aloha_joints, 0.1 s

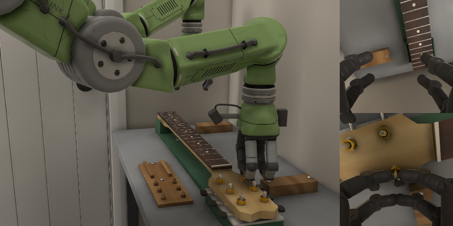R joints -21 -9 51 53 140 118 83, 477 -45 914, 0 -1 -100, 20 98 0, 7, tips 18 -12 131, 18 11 131, -18 6 129, -18 -6 129. L joints 28 3 45 65 119 149 76, 482 412 1015, 0 0 -100, -97 26 0, 66, tips 19 41 146, 18 -41 146, -18 -41 146, -18 41 146. Torso joints 847. Base. Camera 159 -706 1222, 22 94 -24, 97 -23 0
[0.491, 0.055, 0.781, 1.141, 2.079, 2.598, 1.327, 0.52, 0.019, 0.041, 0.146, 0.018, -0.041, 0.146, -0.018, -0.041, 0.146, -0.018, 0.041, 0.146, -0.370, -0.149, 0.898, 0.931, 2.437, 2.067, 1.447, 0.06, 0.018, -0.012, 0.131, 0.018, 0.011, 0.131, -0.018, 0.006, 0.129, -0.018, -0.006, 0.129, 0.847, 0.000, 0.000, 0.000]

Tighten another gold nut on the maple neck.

[0.491, 0.055, 0.782, 1.141, 2.079, 2.598, 1.326, 0.53, 0.019, 0.041, 0.146, 0.018, -0.042, 0.146, -0.018, -0.042, 0.146, -0.018, 0.042, 0.146, -0.365, -0.151, 0.879, 0.960, 2.429, 2.082, 1.609, 0.00, 0.018, -0.002, 0.125, 0.018, -0.004, 0.122, -0.018, -0.005, 0.122, -0.018, 0.005, 0.122, 0.847, 0.000, 0.000, 0.000]
